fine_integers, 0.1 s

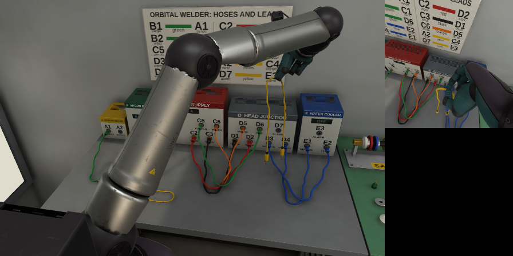R 611 -301 392, 2 42 -91, 99 -12 -3, 0, tips 18 38 106, 19 51 108, 7 45 62, -10 43 56, -22 42 51. Base. Camera -269 -260 761, 83 21 -53, 21 -98 -5
61107,-30113,39185,-21006,-18513,-4317,0,1771,3768,10622,1916,5120,10789,679,4532,6239,-1024,4284,5616,-2212,4188,5133,0,0,0

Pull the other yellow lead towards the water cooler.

60386,-29385,39268,-24667,-13646,-4700,0,1871,4618,10222,2116,4370,10339,675,4534,6275,-1039,4328,5652,-2160,4162,5159,0,3,-1
